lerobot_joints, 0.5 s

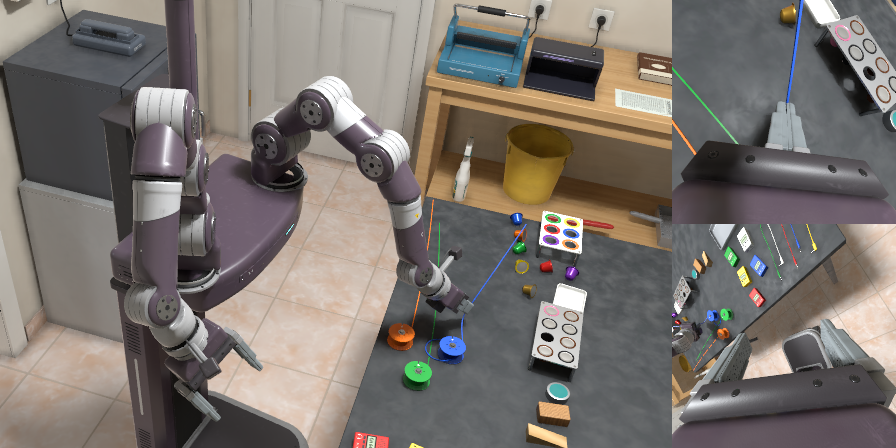R joints 64 13 5 128 44 47 101, 289 -399 1106, 43 27 -86, -24 -88 -40, 94. L joints -8 42 61 60 -107 38 -11, 533 256 860, 49 53 -69, 82 -56 15, 0. Torso joints 788. Base. Camera 722 -1111 2082, -29 74 -60, 90 42 8
{"right_j1.pos": 64.1, "right_j2.pos": 13.3, "right_j3.pos": 5.5, "right_j4.pos": 127.7, "right_j5.pos": 44.4, "right_j6.pos": 46.7, "right_j7.pos": 100.7, "right_grip.pos": 100, "left_j1.pos": -7.8, "left_j2.pos": 41.6, "left_j3.pos": 60.6, "left_j4.pos": 60.4, "left_j5.pos": -107.2, "left_j6.pos": 38.3, "left_j7.pos": -11.3, "left_grip.pos": 0, "t1.pos": 788.5, "forward.pos": 0.0, "left.pos": 0.0, "turn_left.pos": 0.0}

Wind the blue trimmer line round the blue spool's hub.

{"right_j1.pos": 64.2, "right_j2.pos": 13.3, "right_j3.pos": 5.5, "right_j4.pos": 127.7, "right_j5.pos": 44.4, "right_j6.pos": 46.7, "right_j7.pos": 100.6, "right_grip.pos": 100, "left_j1.pos": 5.4, "left_j2.pos": 26.6, "left_j3.pos": 75.3, "left_j4.pos": 69.1, "left_j5.pos": -132.4, "left_j6.pos": 34.5, "left_j7.pos": -8.5, "left_grip.pos": 1, "t1.pos": 788.5, "forward.pos": 0.0, "left.pos": 0.0, "turn_left.pos": 0.0}
